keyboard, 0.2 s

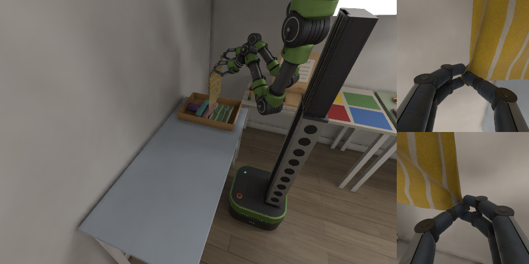R 193 507 1422, -89 31 33, -29 -95 11, 0, tips 0 -3 145, 12 9 147, -12 0 144. L 109 506 1188, -89 31 34, 29 95 -11, 0, tips 0 9 144, 12 -5 146, -12 -3 146. Base. Camera 1760, 0 66 75, 100 0 0

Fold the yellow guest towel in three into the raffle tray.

R> f8 w2 l1 L> f8 w3 k1 l1
